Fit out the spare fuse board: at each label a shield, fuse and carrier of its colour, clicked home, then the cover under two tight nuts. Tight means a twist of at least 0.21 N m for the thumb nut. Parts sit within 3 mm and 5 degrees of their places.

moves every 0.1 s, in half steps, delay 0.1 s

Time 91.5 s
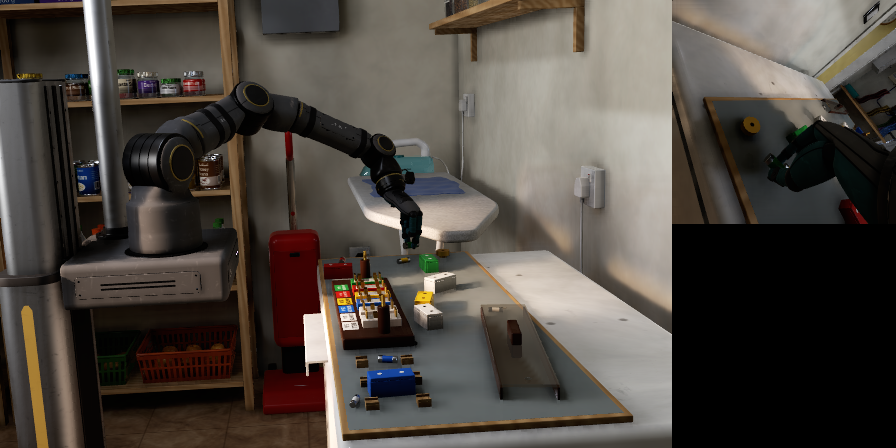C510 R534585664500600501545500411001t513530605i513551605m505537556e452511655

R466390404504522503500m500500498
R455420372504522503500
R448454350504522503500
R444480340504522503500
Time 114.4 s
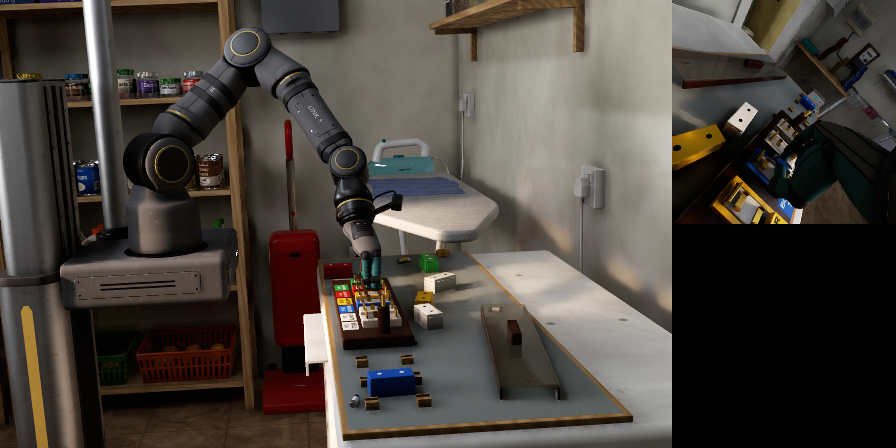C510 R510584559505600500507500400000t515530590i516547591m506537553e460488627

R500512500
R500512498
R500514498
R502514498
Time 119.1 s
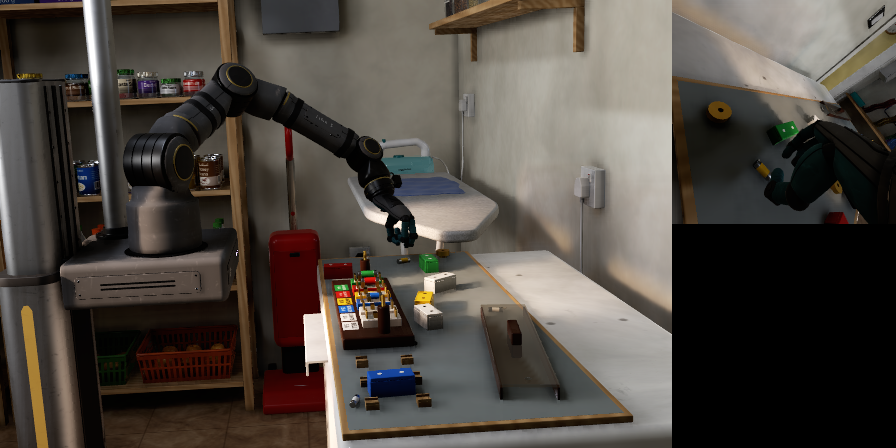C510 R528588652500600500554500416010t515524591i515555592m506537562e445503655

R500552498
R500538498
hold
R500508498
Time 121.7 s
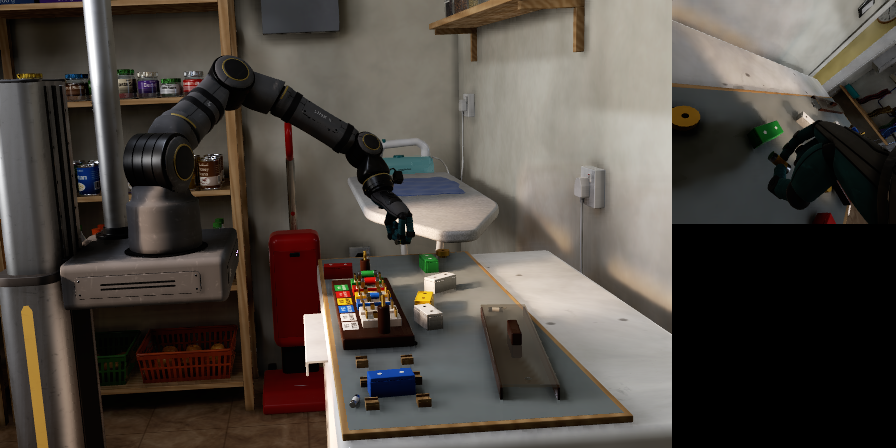C510 R527583643502600501546500411000t515529589i517547591m506537555e444499654

R463486347500526500500
R464494343500526498500
R464498343500526498500
R464500343500526498500
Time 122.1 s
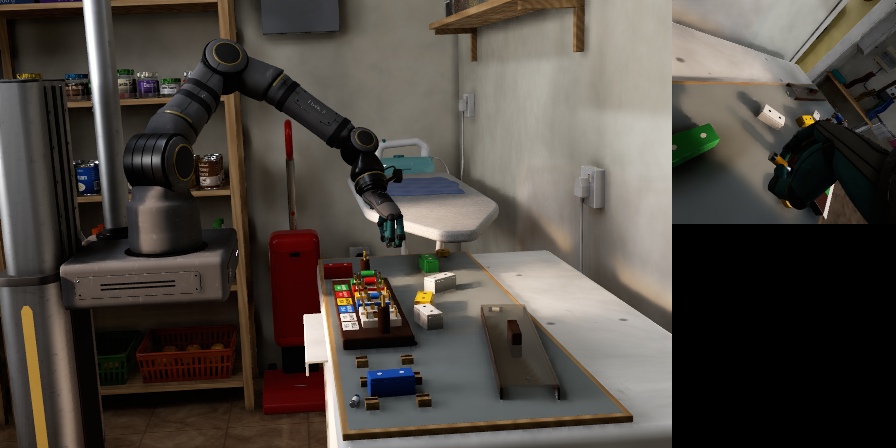C510 R521581619503600501533500406000t514529589i517547591m506537553e443491648

R462500342500526498500
R462500342500526498500
R461502344500526498500
R464504351500524498500
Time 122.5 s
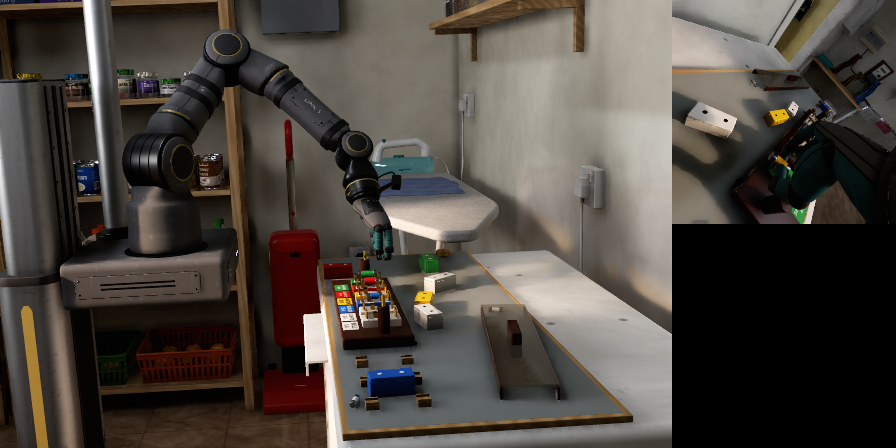C510 R515581594504600502519501402000t514529589i517547591m506537553e446488642

R467508361500524498500
R474512391498518498500
R482514420498514500500
R491512456498508500500
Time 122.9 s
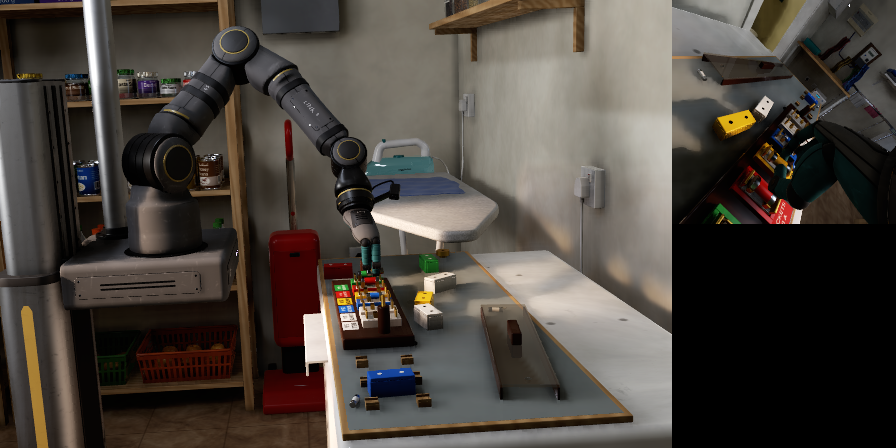C510 R510582573505600501507501400000t514529589i517547591m506537553e452487635

R495506479t503509496i501490494m500501499
hold
hold
R500500498
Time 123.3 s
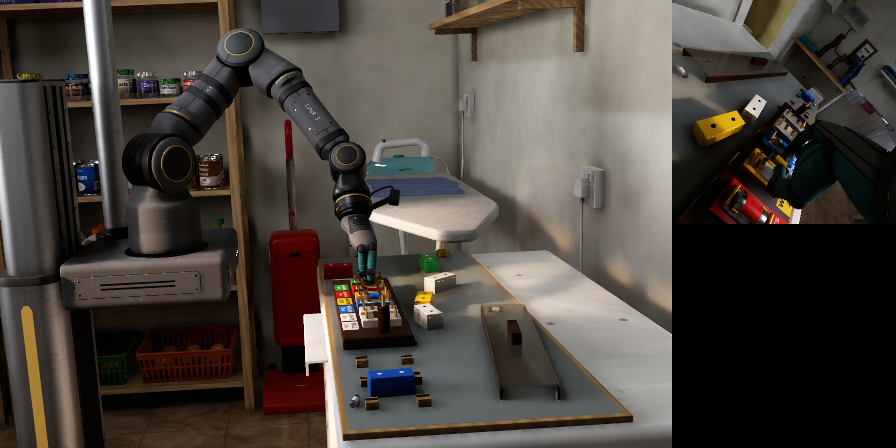C510 R509583569505600500504500400001t516529590i516547591m506538552e455488634

hold
hold
R500500500500496500500
R500502500500494500500
R498502500500492500500
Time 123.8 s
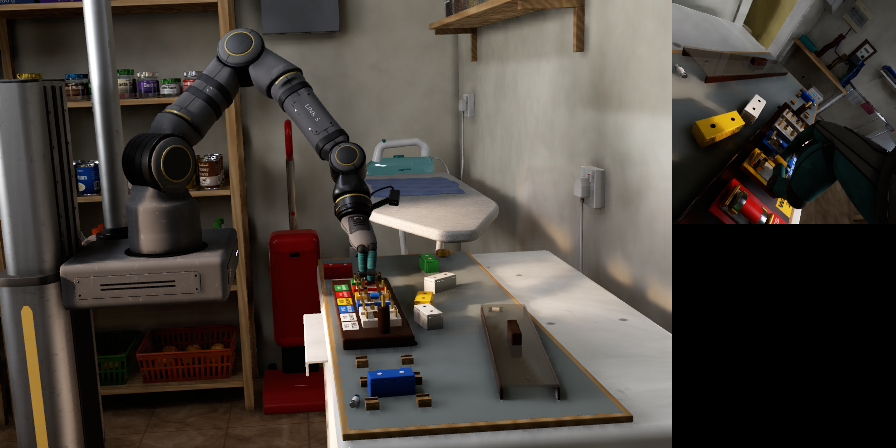C510 R509583569505600500505500400001t516529590i516546591m506538552e455488634

R498504500
R500508498
R500510498
R500512498
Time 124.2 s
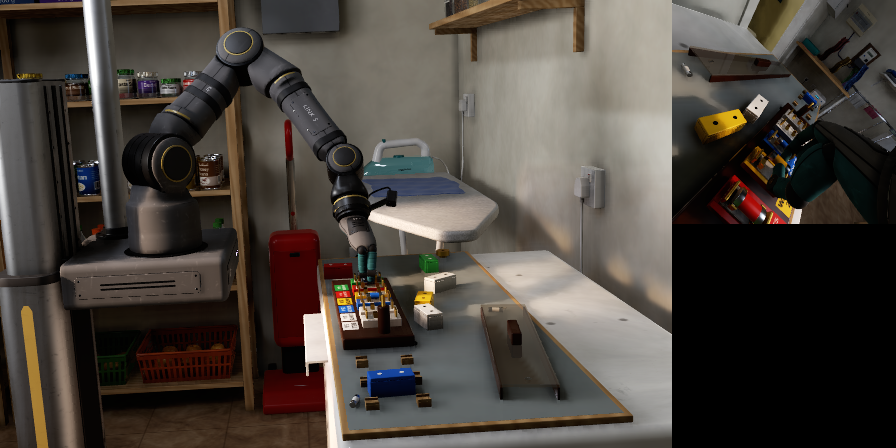C510 R509584569505600500508500400001t516529590i516546591m506538552e455488634

R500512500
R500514500
R500514500
R500514498
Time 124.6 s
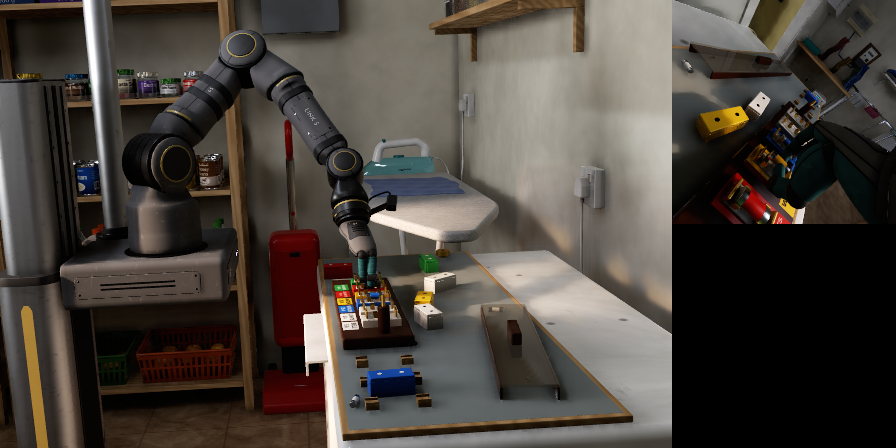C510 R509586569505600500508500400001t516529590i516546591m506538552e456489634

R501514496
R500516498502500500500
R500516498
hold
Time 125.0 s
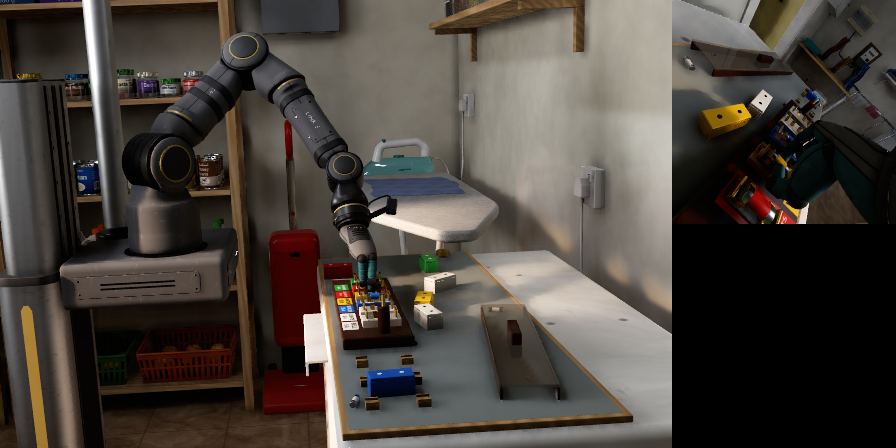C510 R509588569506600500508500400001t516528589i516546591m506538552e457490634

Rt500510496i502492496
hold
hold
hold
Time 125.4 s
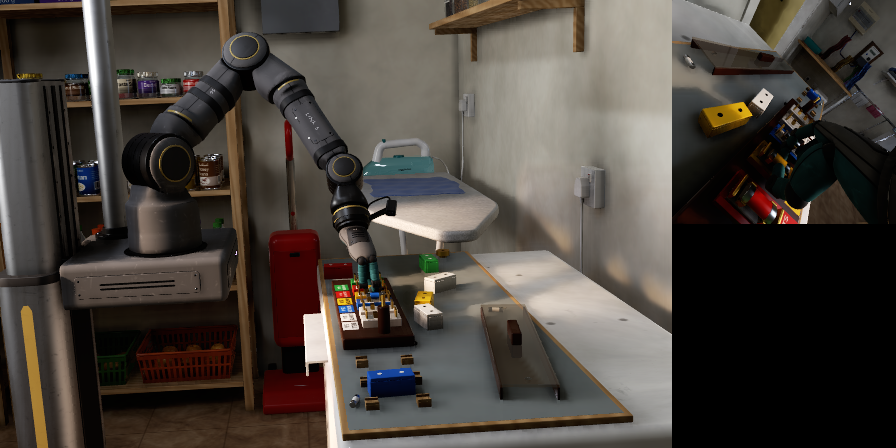C510 R509588569506600501508501400001t517528589i520546591m506538552e457490634

R504504499t499508498
R502500498t500503499i497496498
R502498498t500500499i500501500
R502494498t500499499i500502500
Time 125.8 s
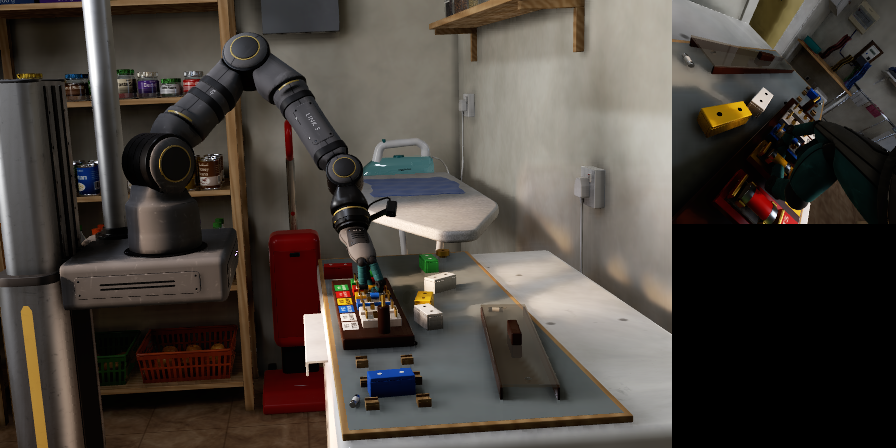C510 R509589569506600501508501400002t517527590i522545590m506538552e457490634

R502480498t500499500i501502500
R501464492t500498500i501502500
R498458459500504500500t499499500i499505500m500499503
R492464418500510502500t498499501i496505501m500498506
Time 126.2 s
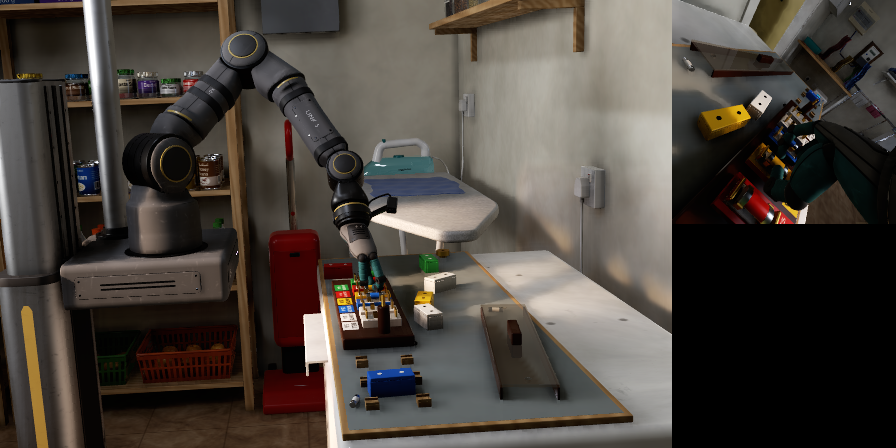C510 R509586569506600501508501400005t517525590i522547591m506538552e456488633

R491476375500514502500t498501501i495504501m500499507
R489488349500518502500i496502501m500499506
R487494336500518502500i497501500m500500505
R485498334500518502500
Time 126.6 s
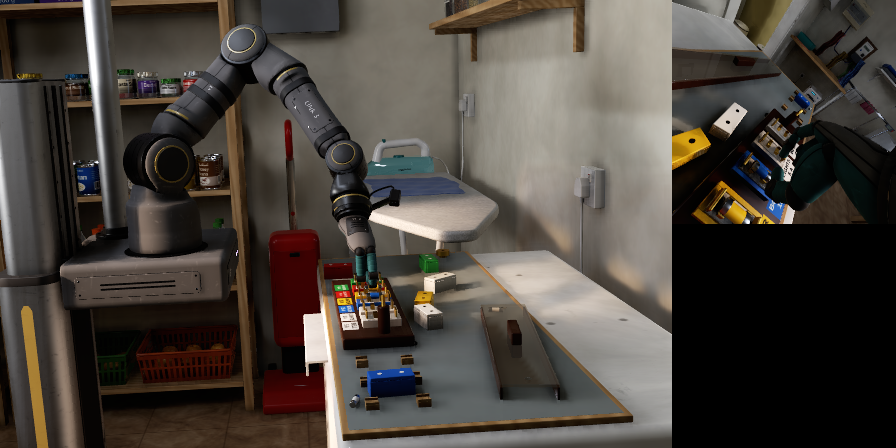C510 R508581553505600501502501400007t515525590i518552592m506536559e460487624

R485500332499518504500i498500500
R485500332500520502500
R485500332500520502500
R485500332500520502500
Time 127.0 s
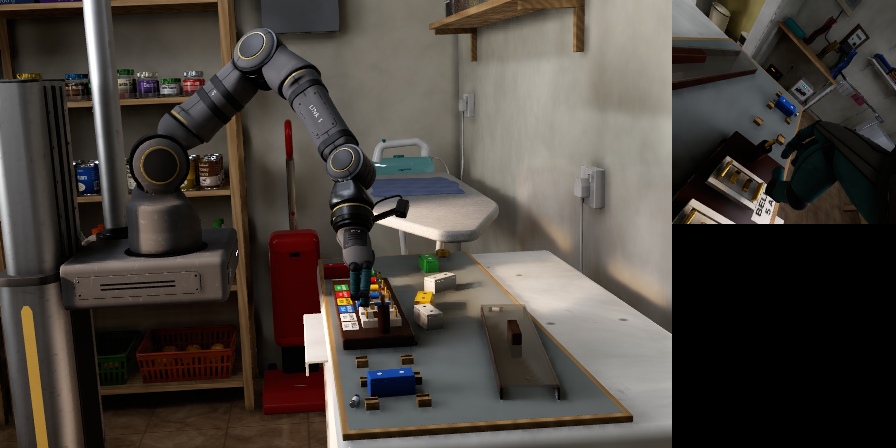C510 R505581527503600501491501400006t515526590i515553592m506536562e468490607

R485500334500518502500
R487502334500518502500
R486504340498518502500
R489506349498518502500
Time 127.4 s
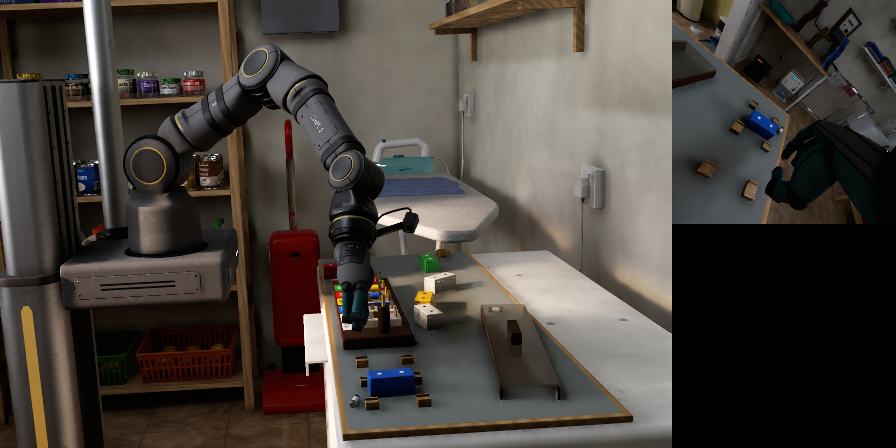C510 R503581500501600501481501402006t515526590i515553592m506536562e472499587

R491512377498514502500
R494516410500510500500
R496516449
hold
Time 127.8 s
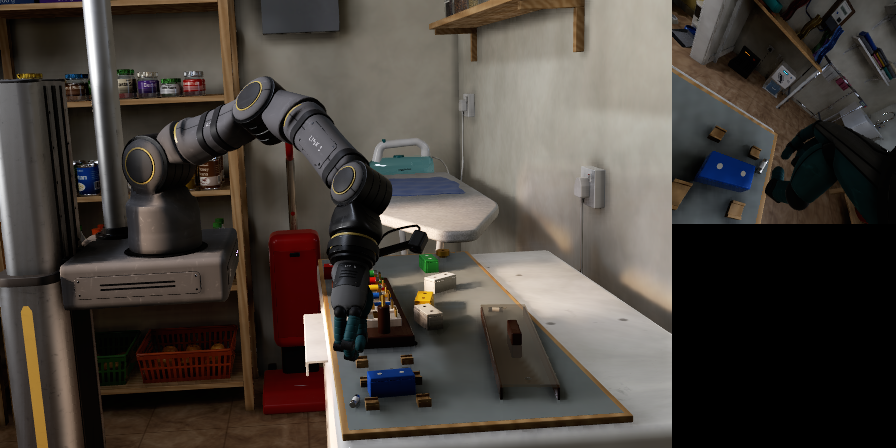C510 R501583478500600501472501404006t515526590i515553592m506536562e470512570

hold
hold
hold
hold
hold
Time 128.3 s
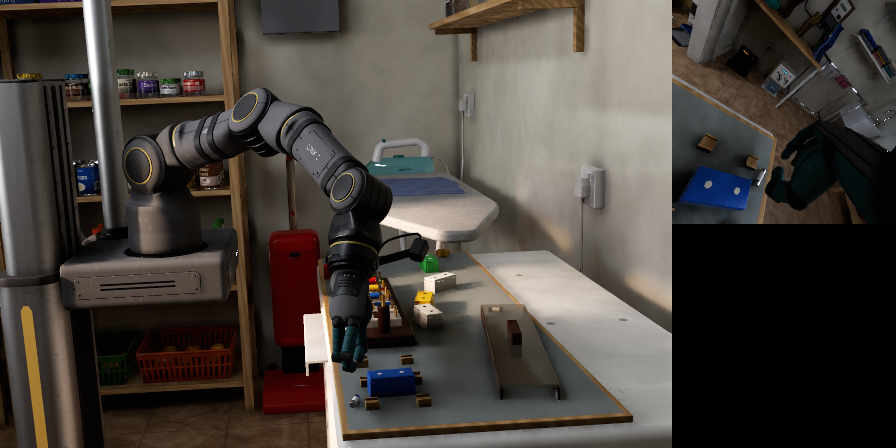C510 R501584475500600501471501404006t515526590i515553592m506536562e469515567

R502498502
R501500504
hold
hold
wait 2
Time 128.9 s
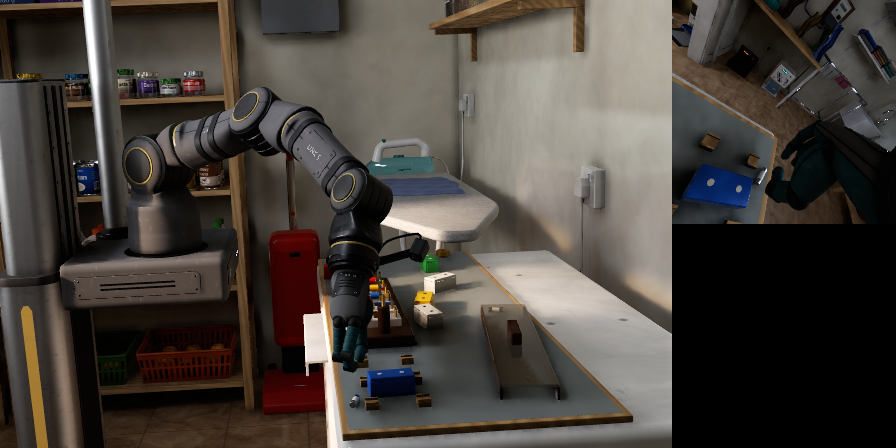C510 R501584476500600501471501404006t515526590i515553592m506536562e469515567

Rt500498504i499504505
Rt500488511i498515512
Rt500477514i498528513
Rt499469509i499528507
Rt498475503i500522500
hold
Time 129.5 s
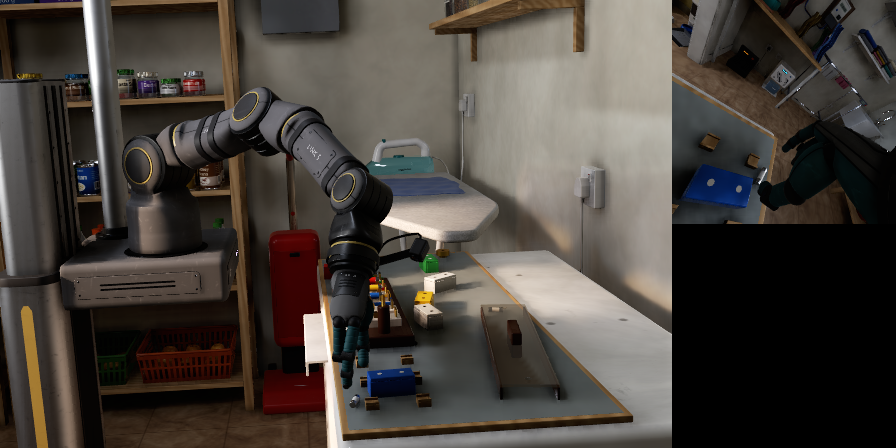C510 R501584476500600501471501404039t515506604i513578606m506536562e469515567

Rt498492499
hold
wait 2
Rt500509502i500491502
R500500500t500514502i500485502
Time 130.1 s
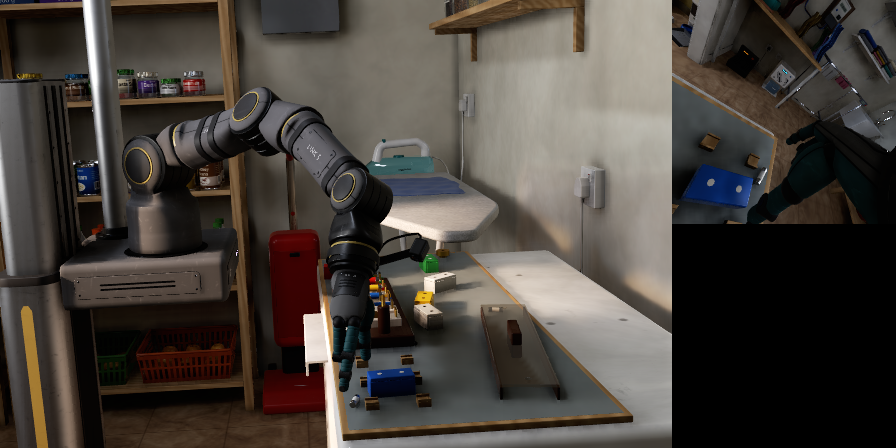C510 R501584476500600501471501404061t512489603i513589604m506536562e469515567

R500502500t500516501i500484501
R500504502t500511500i500488500
R498516502498496500500t500509500i500489500
R495528503498492502500t500511500i500490500
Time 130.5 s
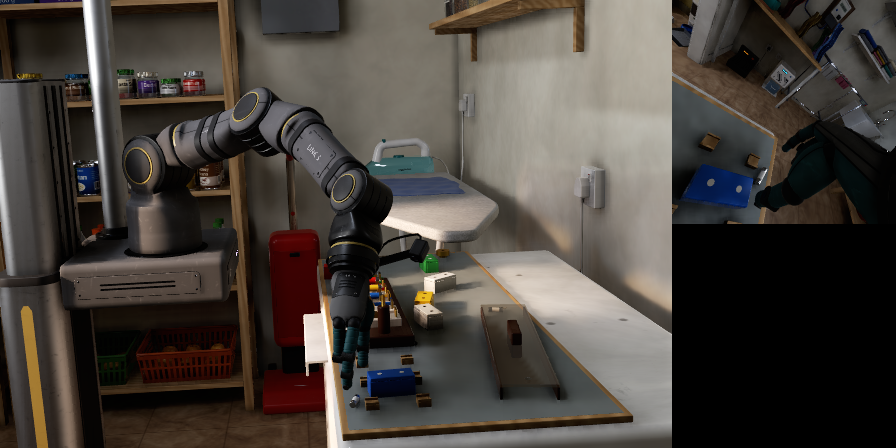C510 R501585476500600501471501404037t512505605i513573605m506536562e469515567

R496540501498490502500t500510500i500495500
R498546502t500503500i500498500
R500536502t500502499i500494499
Ri500498500
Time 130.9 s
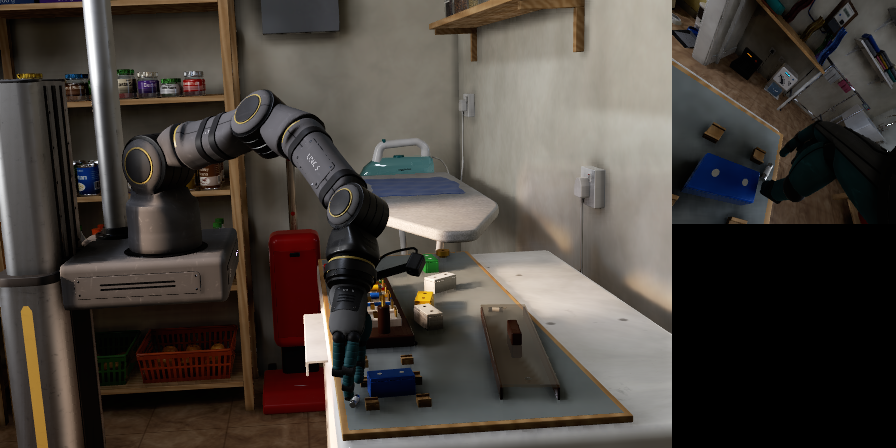C510 R500590476500600500475499403023t512514605i513564605m506536562e470516568

Rt500503500i500497500
Rt501511499i501491499m500500498
Rt500501500i500498500m499500500
Ri500502500
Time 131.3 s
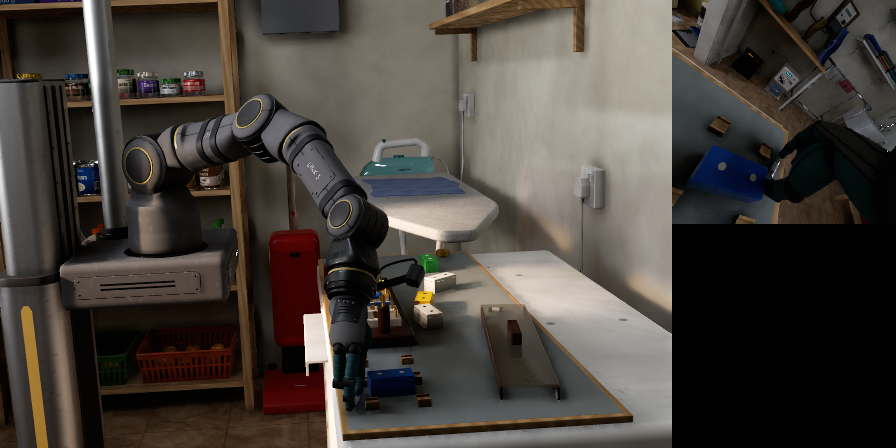C510 R500593476500600499476499403019t513517604i513560605m506536562e470518568

Rt499502501i499499501m500500501
Rt500509500i500496500
Rt500511500i500491500
Rt500506500i500494500
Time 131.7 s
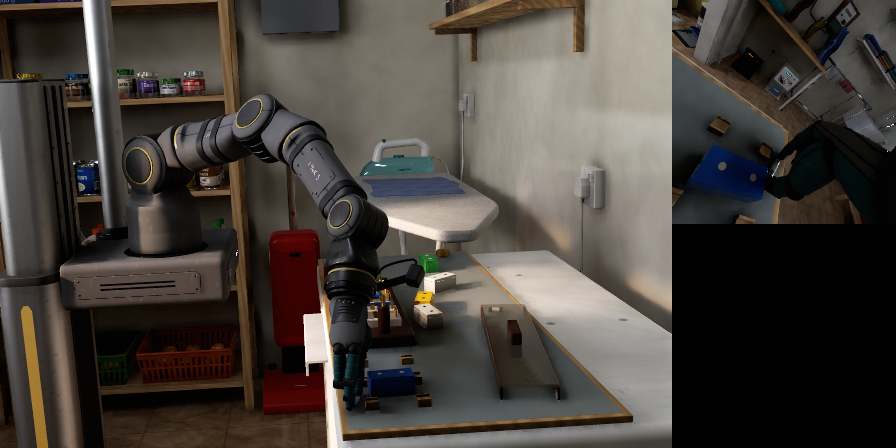C510 R500593476500600499476499403014t512521605i513557606m505536562e470518568

Rt500501499i500497499
Rt501505498i501494498m500500499
R500500502500496500500t501507498i501493498m500500497
R498498510500490500500t501508498i501493498
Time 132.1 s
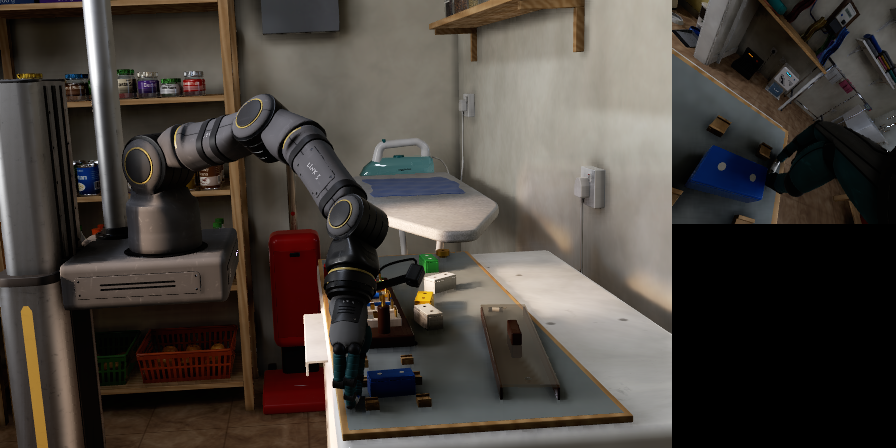C510 R500592476500600499476499403010t512523605i513555605m506536562e470518568

R499498520500478500500m500500497
R499498530500464500500m500500497
R498500540500458500500t500504499i501495499
R499502546500460500500i500498500
